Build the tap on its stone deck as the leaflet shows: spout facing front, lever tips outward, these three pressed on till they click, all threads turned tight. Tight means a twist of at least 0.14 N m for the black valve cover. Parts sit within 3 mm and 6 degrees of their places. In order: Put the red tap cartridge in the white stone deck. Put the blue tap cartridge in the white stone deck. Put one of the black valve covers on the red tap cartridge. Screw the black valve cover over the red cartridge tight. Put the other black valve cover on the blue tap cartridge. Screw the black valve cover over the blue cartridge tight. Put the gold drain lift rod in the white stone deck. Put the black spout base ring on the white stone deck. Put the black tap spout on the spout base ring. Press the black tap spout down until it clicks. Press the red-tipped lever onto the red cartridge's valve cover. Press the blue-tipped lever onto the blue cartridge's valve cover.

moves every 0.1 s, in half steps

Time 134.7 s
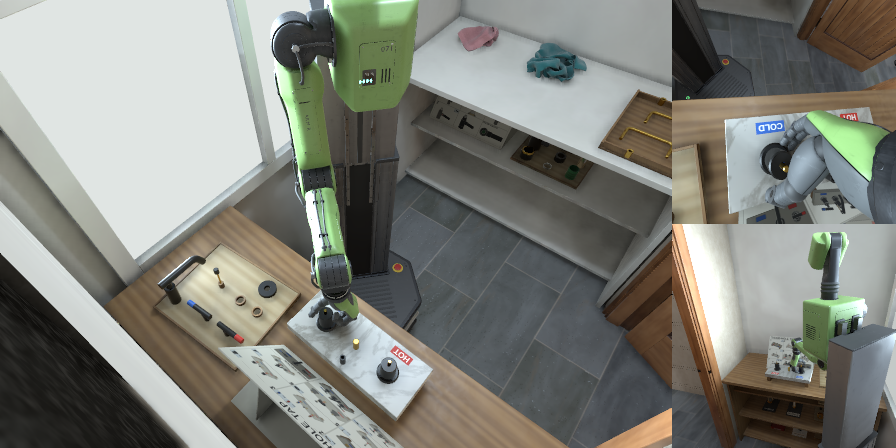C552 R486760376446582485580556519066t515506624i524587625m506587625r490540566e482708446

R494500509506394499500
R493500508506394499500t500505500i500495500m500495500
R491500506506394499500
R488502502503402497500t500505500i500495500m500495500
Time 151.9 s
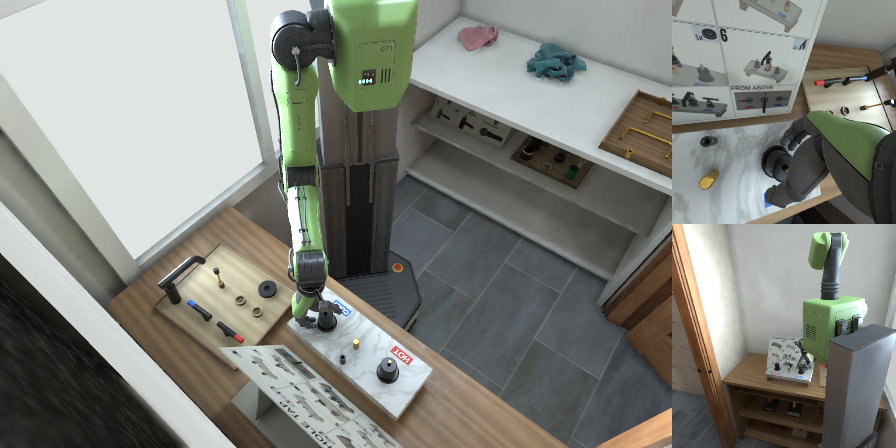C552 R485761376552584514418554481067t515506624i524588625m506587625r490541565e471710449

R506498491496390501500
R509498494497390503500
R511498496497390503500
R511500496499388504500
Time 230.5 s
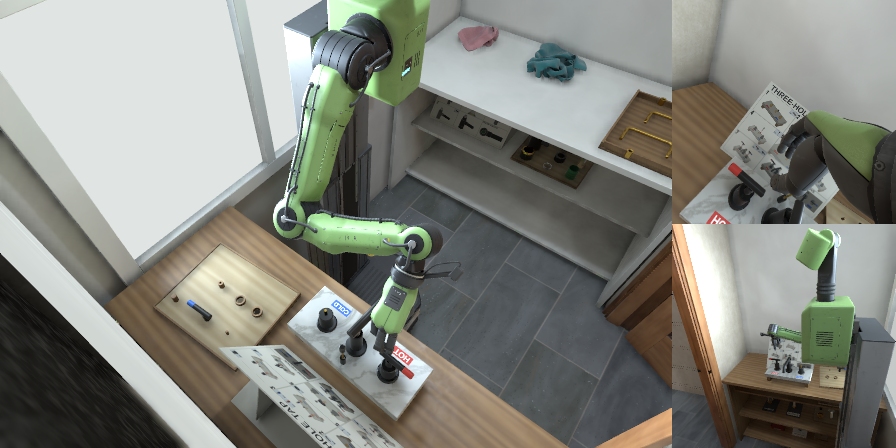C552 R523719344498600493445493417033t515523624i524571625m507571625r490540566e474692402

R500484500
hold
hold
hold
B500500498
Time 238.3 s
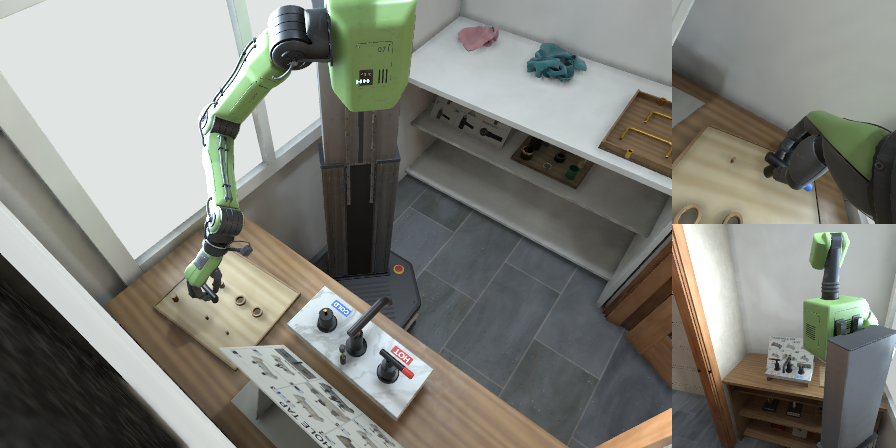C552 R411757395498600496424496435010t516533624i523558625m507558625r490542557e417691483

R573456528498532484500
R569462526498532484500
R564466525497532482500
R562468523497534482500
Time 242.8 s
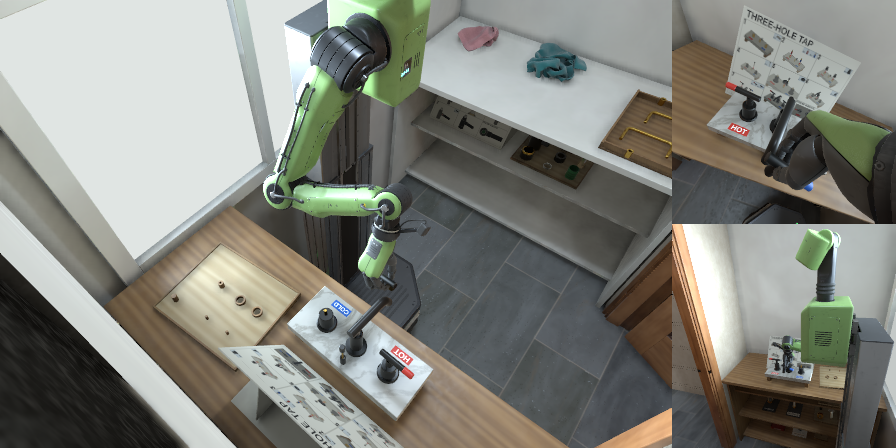C552 R522736387527596504430522432010t515533624i523558625m507558624r490543556e462702434

R423492477490482526500
R420494475490482529500
R420498475494484531500
R420504475497488533500
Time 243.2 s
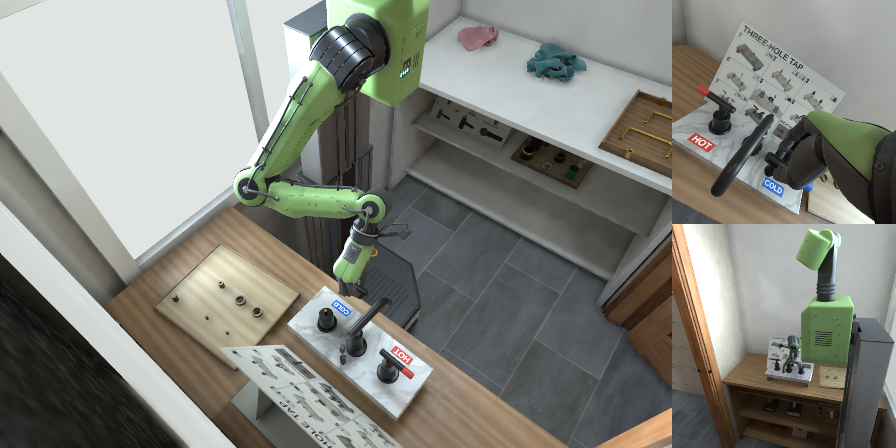C552 R503736382505600501437504423010t515533624i523558625m507558624r490543556e447690427

R422510475500494532500
R429516476502496529500
R450520483503498520500
R471518490
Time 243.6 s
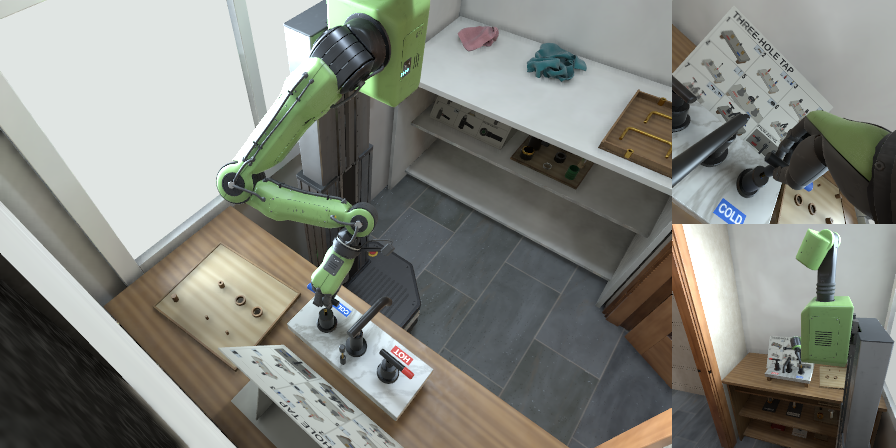C552 R488739377485599502440492420010t515533624i523558625m507558624r490543556e441683422

R488510498501500503500
hold
R500498500
hold
R500500500
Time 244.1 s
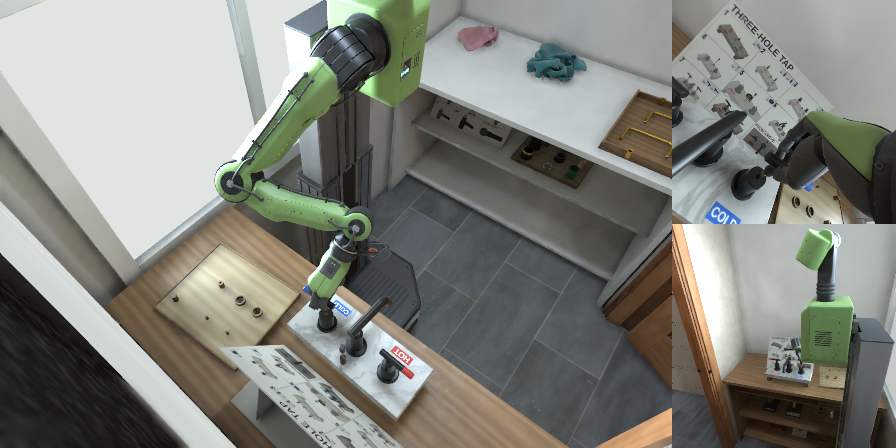C552 R486740377483599502441491420010t515533624i523558625m507558624r490543556e441682422

R500508500t501525490i499488496m498490496
R500514500503502499500
R500518500503508499500
R501520498501512498500
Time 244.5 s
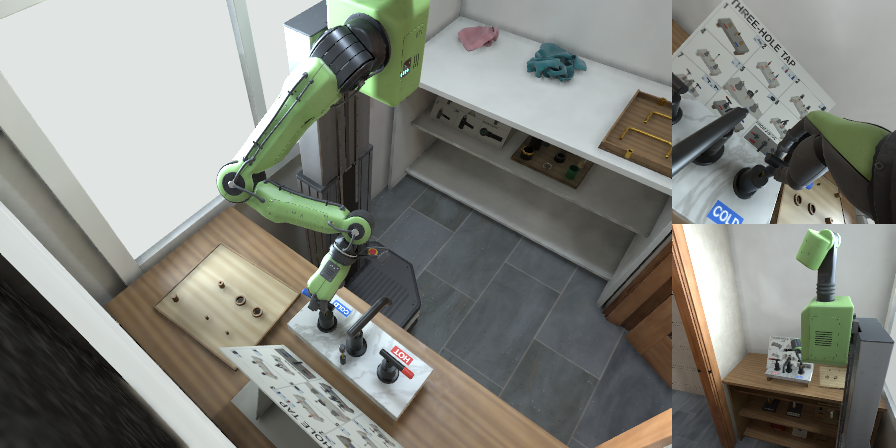C552 R486743377484599504438493421010t514533624i525557626m505559625r490543556e442684424

R499518497501516498500
R498516499500518500500
R500508500500512500500
R500502500
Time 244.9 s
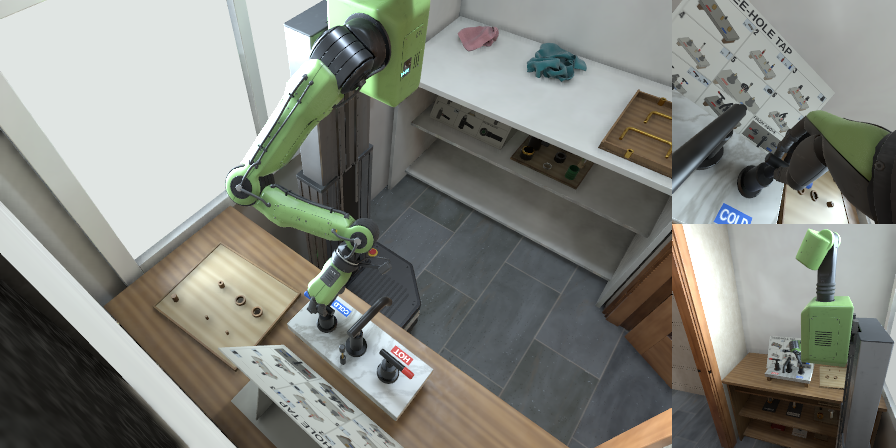C552 R486747376485599506430493429010t514533624i525557626m505559625r490543556e445688425

Rt503525490m500488494
hold
hold
R500500500499506502500
R499500497501512503500
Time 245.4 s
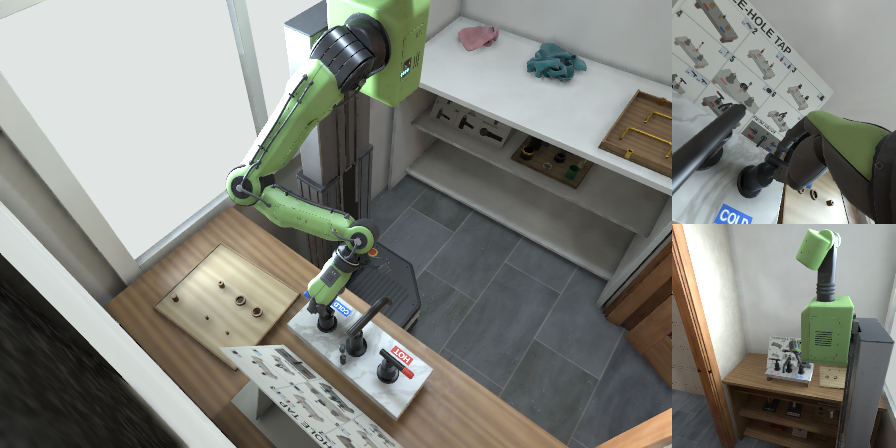C552 R486747376485599506429493430010t514533624i525557625m506559625r490543556e446688425

R501500498501510503500
hold
R498500499t504525490i497489495
hold
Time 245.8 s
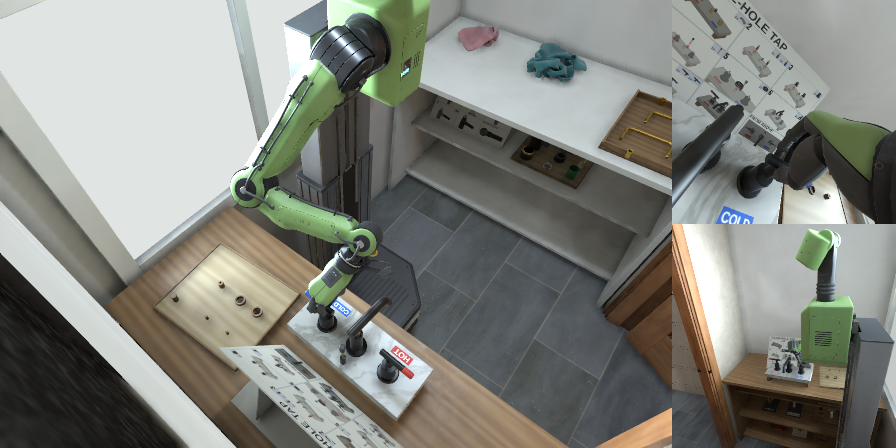C552 R486747376484599507426492433010t514533624i525557625m506559625r490543556e447690425

Rt506530487i496486494m499485493
R498504499t508545474i495478489m499478487r500499501
R498508499t509550467i494474486m499475484
R497512501501500498500t510551466i495473486m499474484
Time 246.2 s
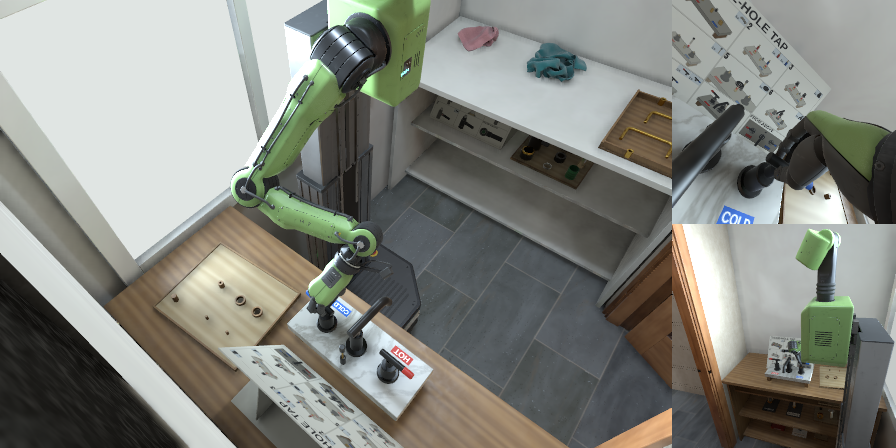C552 R486747376484599507426493433009t514534624i523557625m505558625r490543556e447690425

R496516500r500501499
R494522499503502499500
R494526499
R492528498
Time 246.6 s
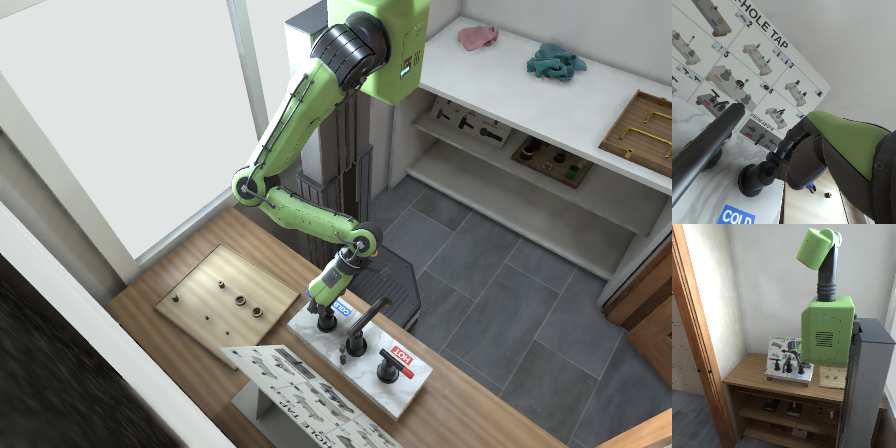C552 R486748376485599507425493434008t514535623i524557625m506559625r490544555e448690425

R492530498
R490530497504502498500
Rt510546468
hold
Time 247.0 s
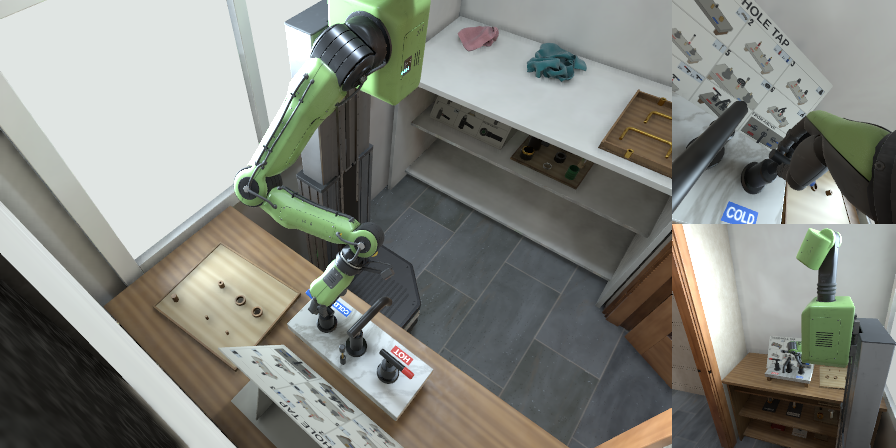C552 R487749377485599507425494434006t513539621i524559626m506562626r490544555e449691425

hold
R485520494502496501500t510542473i494472486m498471484
R485514494500492500500t508536479i495475488m498474486
R487508495500490500500t507531485i495478491m499477489
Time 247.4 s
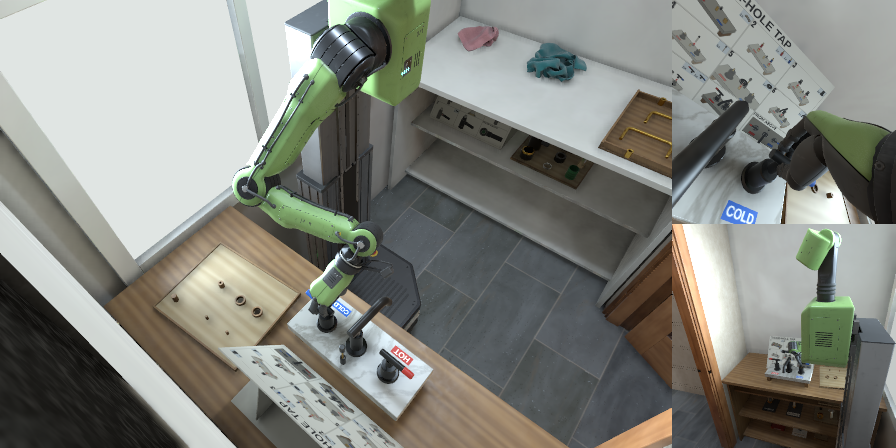C552 R487749377486599507427494432007t513539622i523559626m506562626r490544555e448691425

R490500494500488500500t506528487i496480491m499480490
R489496496499488502500t506526489i499481492m500481491
R489494499499492502500t507526489i501483493m501484492
R492494498499496502500t505525490i499484494m499486493
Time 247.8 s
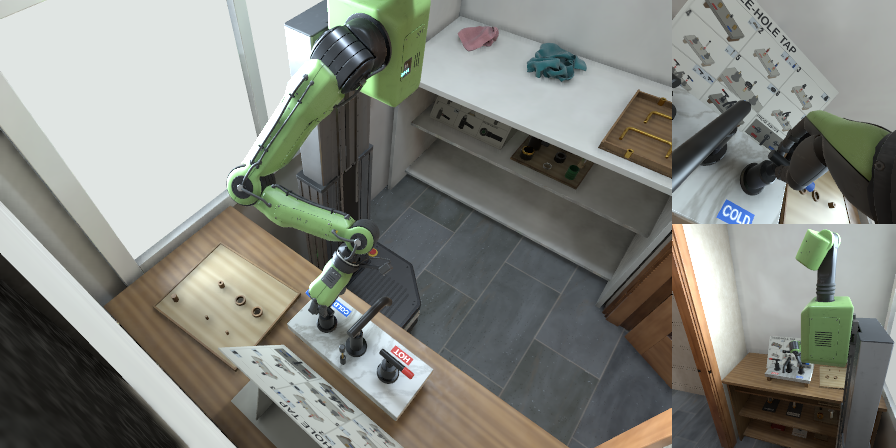C552 R486748377485599507432495427009t514536623i523559626m505560626r490544555e445688425

Rt504524490i498485494
Rt503524491m500487494
Rt503523491i498486494
R495494497m500488494
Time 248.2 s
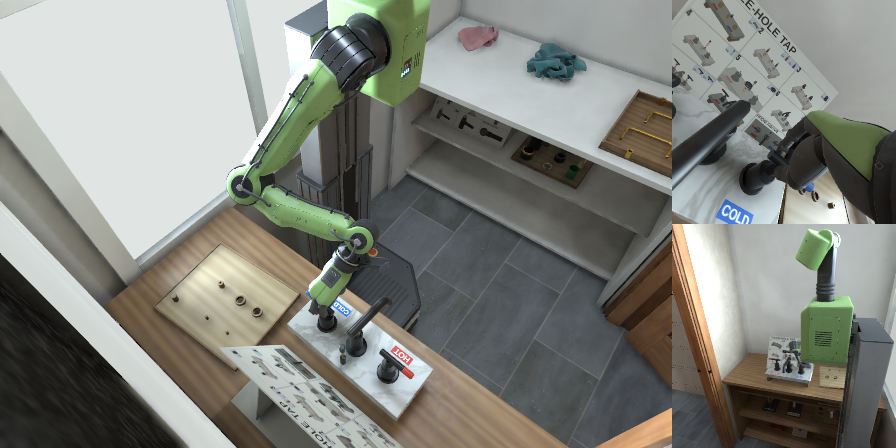C552 R486748377485599507432495427009t514535623i525559626m506560626r490544555e445688425

R495492497t502523491
R496490500i497486495
R495488502
R495488504
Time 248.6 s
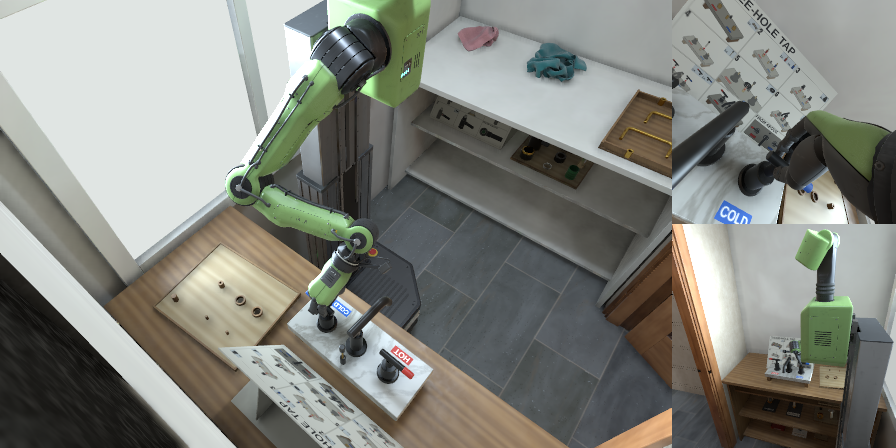C552 R486747376485599506432494427010t515534624i525558626m507559626r490544555e445688425

Ri497487495m499490495
Rt501526489
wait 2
R499490506
R499488506t500527489m500491496
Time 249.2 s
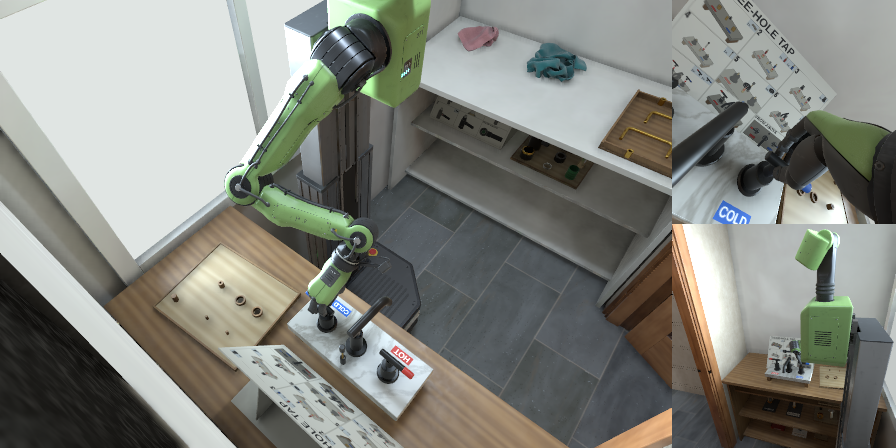C552 R486747377485599506432494427010t516534624i525559626m506559626r490544555e444687425

hold
R500492504
hold
R499500502500500500500t501519492m499493497
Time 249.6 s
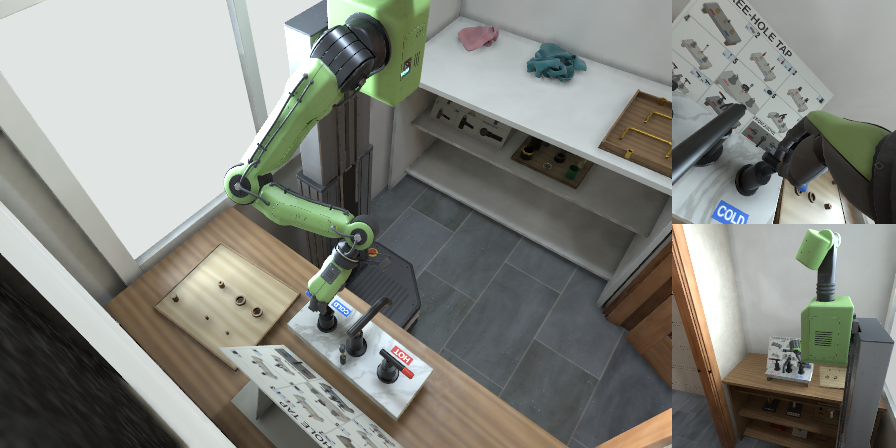C552 R486745377484599505432493427002t514542622i524559626m507558626r490544555e444687425

Rt503507497i498491496
Rt501502499i499497499m500498499
Rt500499500i500501500m500501500
Rt500498500i500503500m500503500
Rt500496500i500503500m500504500
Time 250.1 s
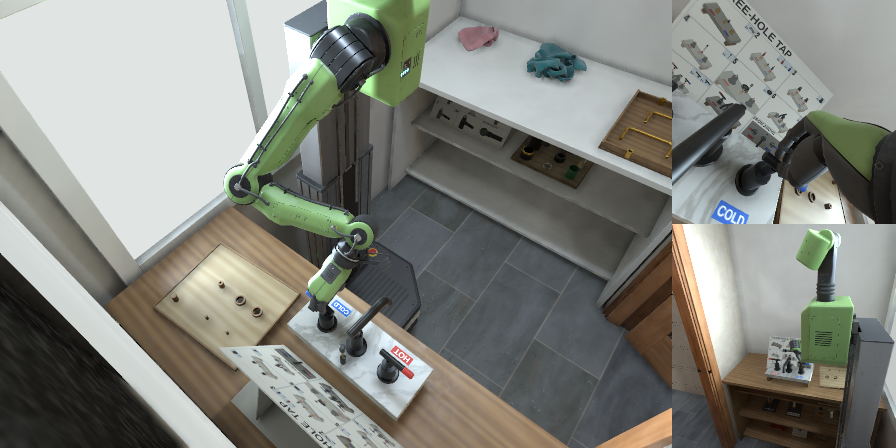C552 R486745377484599505432493427004t513541621i524561626m507559625r490544555e444687425

Rt500495501i500504500m500505500
Rt501485503i500510500m500509500r500498504
Rt502482503i500508500r500499505
Ri500504500m499505500r500499505
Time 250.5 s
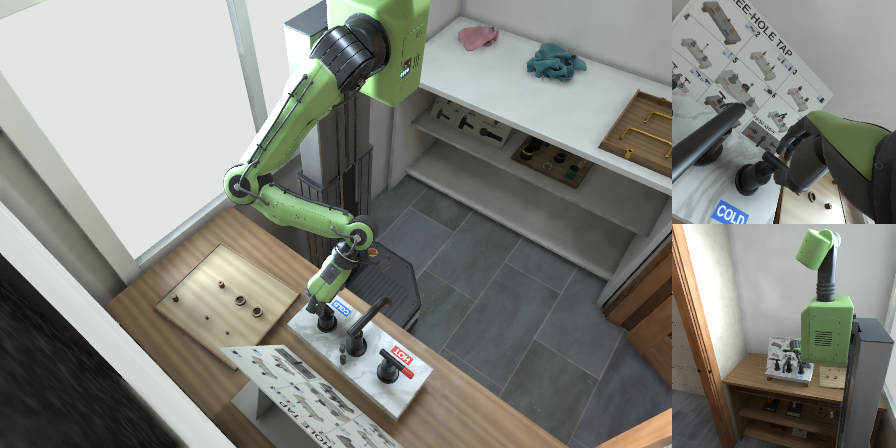C552 R486745377484599506432493427026t514528624i524569626m507568625r490542559e444687425

Rt501496501r500499505
R500496500t500501500r500499505
R499486502497496501500r500499504
R502472501496492502500t500498500i500503500m500503500
